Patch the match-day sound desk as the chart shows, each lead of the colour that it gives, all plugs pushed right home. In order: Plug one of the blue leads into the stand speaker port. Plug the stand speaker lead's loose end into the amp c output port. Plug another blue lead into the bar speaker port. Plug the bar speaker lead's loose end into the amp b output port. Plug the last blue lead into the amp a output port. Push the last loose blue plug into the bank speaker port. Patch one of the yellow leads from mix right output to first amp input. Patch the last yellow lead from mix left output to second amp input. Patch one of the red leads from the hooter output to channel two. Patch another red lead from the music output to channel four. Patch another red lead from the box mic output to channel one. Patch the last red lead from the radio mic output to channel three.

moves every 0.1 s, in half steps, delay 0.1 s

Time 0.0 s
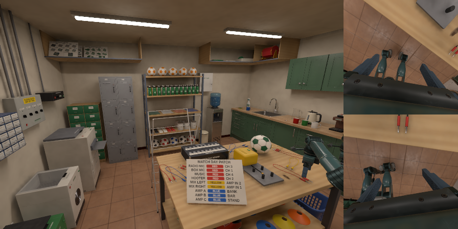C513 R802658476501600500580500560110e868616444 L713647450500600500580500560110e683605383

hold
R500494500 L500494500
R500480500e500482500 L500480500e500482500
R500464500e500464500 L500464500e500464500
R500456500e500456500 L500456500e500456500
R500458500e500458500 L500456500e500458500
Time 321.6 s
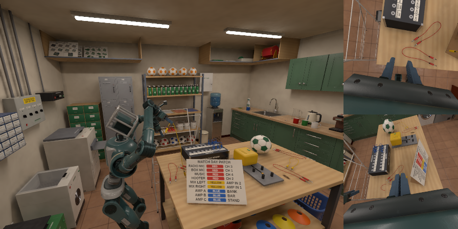C513 R500575500570566528537500407003e464589428 L476638593543590508518500402032e405607644

hold
hold
hold
hold
hold
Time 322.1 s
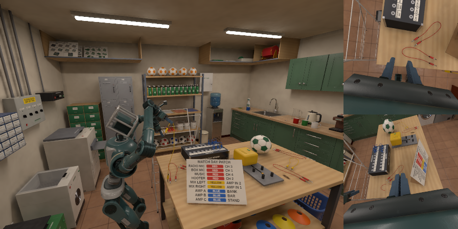C513 R500575500570566528537500407003e464589428 L476638593543590508518500402032e405607644

hold
hold
hold
hold
hold
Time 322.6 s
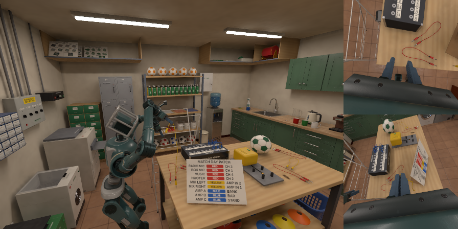C513 R500575500570566528537500407003e464589428 L476638593543590508518500402032e405607644

hold
hold
hold
hold
hold
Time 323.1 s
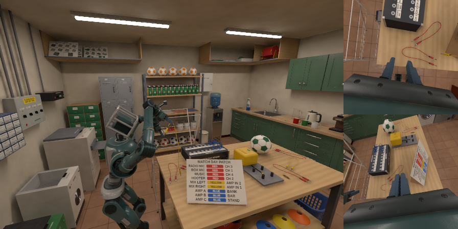C513 R500575500570566528537500407003e464589428 L476638593543590508518500402032e405607644

hold
hold
hold
hold
hold
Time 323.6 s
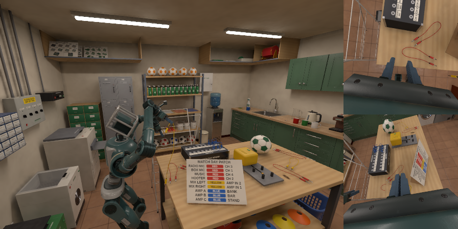C513 R500575500570566528537500407003e464589428 L476638593543590508518500402032e405607644

hold
hold
hold
hold
hold
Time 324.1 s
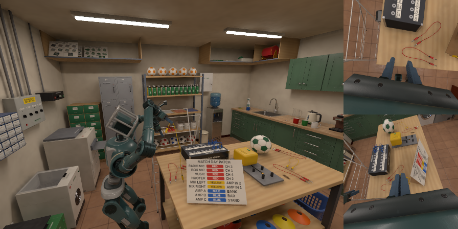C513 R500575500570566528537500407003e464589428 L476638593543590508518500402032e405607644

hold
hold
hold
hold
hold
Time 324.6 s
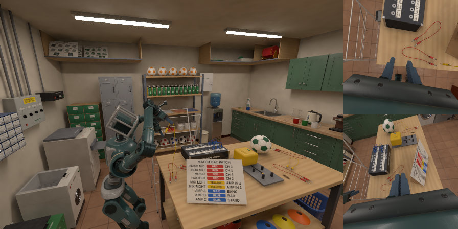C513 R500575500570566528537500407003e464589428 L476638593543590508518500402032e405607644

hold
hold
hold
hold
hold
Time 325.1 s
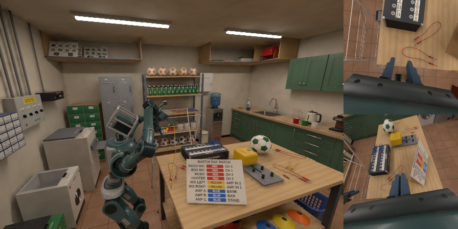C513 R500575500570566528537500407003e464589428 L476638593543590508518500402032e405607644

hold
hold
hold
hold
hold
